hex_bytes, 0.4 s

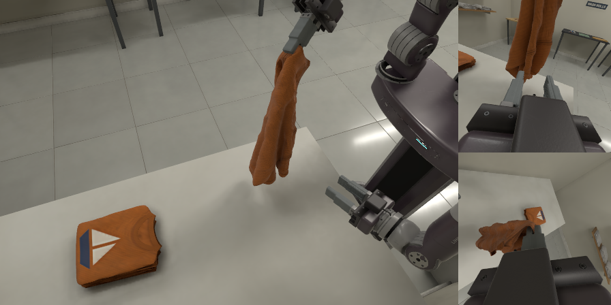R 132 368 527, -53 57 -63, -70 -71 -5, 2. L 276 653 356, -63 14 76, 77 0 64, 40. Base. Camera 1732, 0 82 58, 100 0 0

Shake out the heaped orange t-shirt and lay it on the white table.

800800800800800800FFD800800800800800800920800800800
